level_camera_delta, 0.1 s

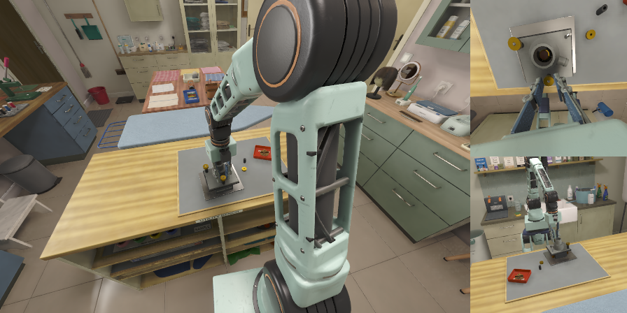R -50 528 434, -1 100 0, 90 1 44, 29. Base. Camera 649, 0 69 72, 100 0 0

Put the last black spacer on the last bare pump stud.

R500498500
